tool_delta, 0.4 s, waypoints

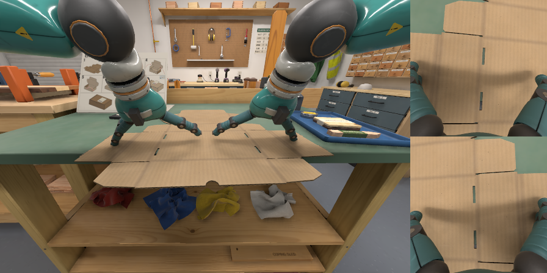R 129 151 337, -8 87 49, 100 6 6, 126, tips 0 -102 126, 12 100 130, -12 104 128. L -121 150 323, 2 86 51, 100 -6 6, 126, tips 0 102 125, 12 -101 129, -12 -103 128. Base. Head 0 24. Camera 1011, 0 41 91, 100 0 0

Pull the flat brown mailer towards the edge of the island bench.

R517508477508496507500t500515512i500485510m500486509 L484498470506486503500t500501500i500499499m500500500 B500500500 E500499
